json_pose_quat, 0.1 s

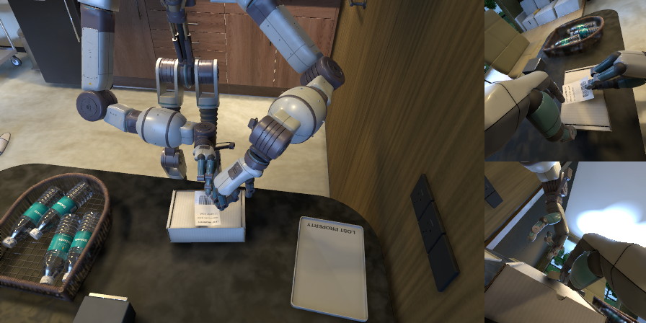R 578 179 112, 86 7 -50, 50 4 87, 0, tips 22 50 152, 27 65 154, 9 56 78. L 640 273 151, -15 9 -99, -49 86 15, 43, tips 22 -15 153, 21 -102 155, 8 -54 93. Base. Camera 1260 336 910, -72 -5 -70, -7 100 0
{"right": {"position": [0.578, 0.179, 0.112], "rotation": [0.339, 0.589, 0.635, 0.367], "gripper": 0.000, "thumb": [0.022, 0.050, 0.152], "index": [0.027, 0.065, 0.154], "middle": [0.009, 0.056, 0.078]}, "left": {"position": [0.640, 0.273, 0.151], "rotation": [0.059, 0.257, -0.963, -0.061], "gripper": 0.043, "thumb": [0.022, -0.015, 0.153], "index": [0.021, -0.102, 0.155], "middle": [0.008, -0.054, 0.093]}, "base": [0.000, 0.000, 0.000]}

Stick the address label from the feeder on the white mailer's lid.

{"right": {"position": [0.577, 0.179, 0.111], "rotation": [0.339, 0.588, 0.636, 0.367], "thumb": [0.025, 0.063, 0.147], "index": [0.028, 0.050, 0.148]}, "left": {"position": [0.643, 0.235, 0.135], "rotation": [0.058, 0.257, -0.963, -0.059], "thumb": [0.021, -0.015, 0.153], "index": [0.022, -0.102, 0.155]}}
